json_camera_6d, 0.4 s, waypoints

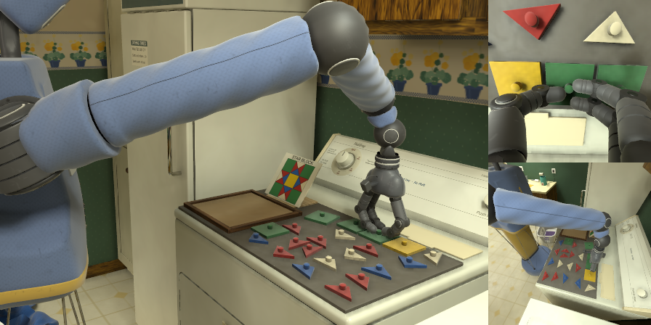R 354 182 1312, -1 97 26, -54 -23 81, 7, tips 0 -17 159, 15 13 160, -15 12 160. Base. Camera 523, 1 -97 -25
{"arm": {"position": [0.354, 0.182, 1.312], "rotation": [-0.844, 0.130, -0.520, -0.536, -0.226, 0.813], "gripper": 0.007, "thumb": [0.000, -0.017, 0.159], "index": [0.015, 0.013, 0.160], "middle": [-0.015, 0.012, 0.160]}, "base": [0.000, 0.000, 0.000]}

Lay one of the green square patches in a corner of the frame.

{"arm": {"position": [0.354, 0.176, 1.311], "rotation": [-0.844, 0.130, -0.520, -0.536, -0.226, 0.813], "gripper": 0.006, "thumb": [0.000, -0.015, 0.158], "index": [0.015, 0.012, 0.159], "middle": [-0.015, 0.009, 0.160]}, "base": [0.000, 0.000, 0.000]}
